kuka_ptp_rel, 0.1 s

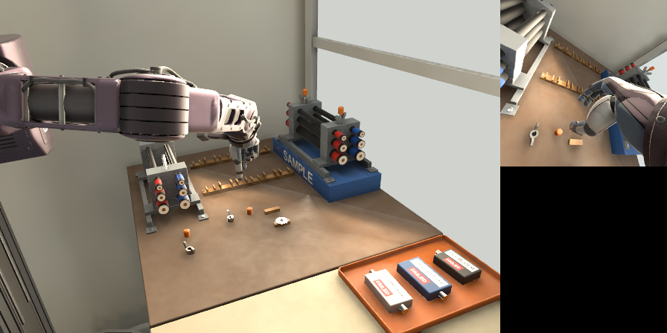R joints 91 41 -111 94 105 -35 -24, 514 -72 115, -1 1 -100, 38 92 0, 38, tips 12 14 104, 20 65 106, 6 65 105, -8 34 55, -18 33 51. Torso joints 700. Base. Camera 284 -857 529, 28 85 -44, 94 -34 -7

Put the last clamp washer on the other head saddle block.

PTP_REL {A1 -3.20, A2 0.04, A3 2.58, A4 -5.22, A5 3.28, A6 -2.18, A7 -7.44}
GRIP(38.1)
